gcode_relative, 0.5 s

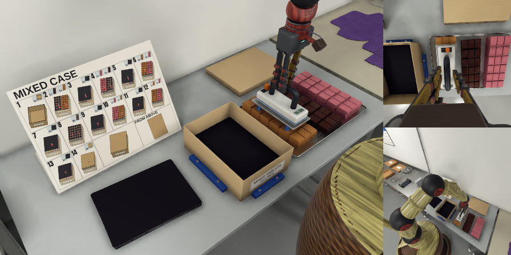R 498 -181 165, 1 0 -100, 0 -100 0, 31. Base. Camera -6 545 778, 58 -43 -69, -60 -80 -1

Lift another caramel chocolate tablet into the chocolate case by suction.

G91 G1 X60.2 Y11.7 Z-19.6 A-0.2 B-6.2 C0.0 S31.5
